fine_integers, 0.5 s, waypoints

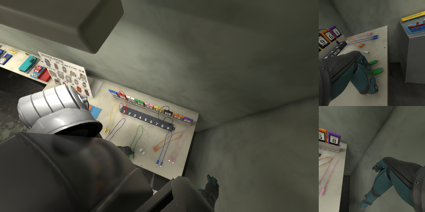R 251 -266 257, -1 0 -100, 100 0 -1, 96, tips 15 -12 123, 21 106 124, 4 106 125, -13 107 122. L -58 122 -2, -8 -19 -98, -88 47 -2, 15, tips 17 -26 106, 17 -68 108, 6 -44 72, -10 -40 65. Base. Camera 191 42 970, 19 25 -95, 80 -59 0
25065,-26610,25718,-22144,-22182,155,9600,1495,-1203,12306,2111,10565,12424,395,10633,12532,-1254,10669,12163,-5754,12243,-226,15192,-25498,1884,1456,1701,-2612,10620,1714,-6784,10757,632,-4351,7224,-979,-4012,6497,0,0,0

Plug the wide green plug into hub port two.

25068,-26588,25713,-22144,-22183,153,9600,1492,-1200,12307,2112,10562,12425,393,10631,12533,-1256,10666,12164,-5718,12248,533,15210,-25495,1919,1569,1711,-2495,10666,1698,-6757,10748,632,-4356,7410,-983,-3999,6650,-2,1,3
